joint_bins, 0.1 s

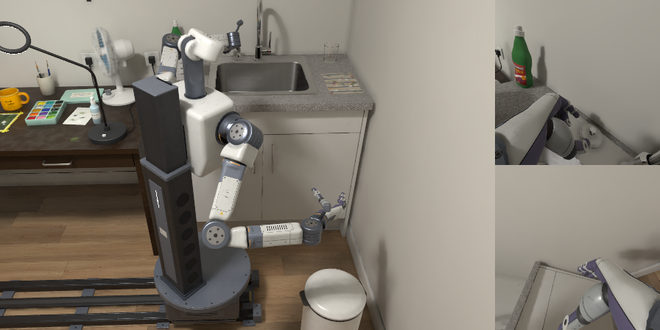R joints -44 10 53 114 121 -53 23, 294 -442 781, 67 73 10, 72 -62 -31, 96, tips 15 -12 123, 21 106 124, 4 106 125, -13 107 122, -28 104 102. L joints 113 47 -119 70 -133 74 -32, 743 521 990, 74 17 -65, 19 -98 -5, 28, tips 15 -17 125, 15 -76 126, 6 -43 75, -10 -40 66, -21 -39 60. Torso joints 540. Base. Camera -769 -1059 1766, 58 57 -58, 70 -72 -1

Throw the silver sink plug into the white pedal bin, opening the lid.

128 128 128 128 128 128 128 255 128 128 128 128 128 128 128 128 128 128 128 128 128 128 128 121 122 129 115 128 125 131 63 128 125 128 128 131 128 128 128 128 128 128 128 128 128 128 128 128 128 128
